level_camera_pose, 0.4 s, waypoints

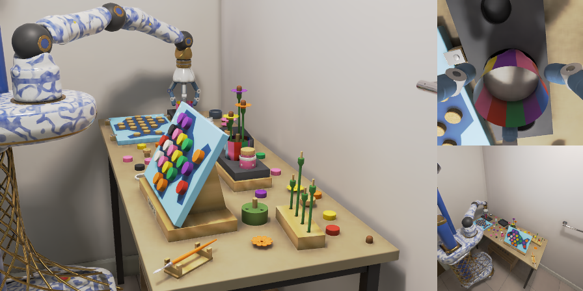R -141 463 2021, -2 100 1, 90 2 -44, 77, tips 0 -47 147, 40 23 147, -40 23 147. Base. Camera 535, 0 30 95, 100 1 0
R465616755498600501590502456077t500500500i500500500m500500500 B500500500

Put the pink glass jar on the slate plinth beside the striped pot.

R465603748499600501590501456056t500512500i490494500m511494500
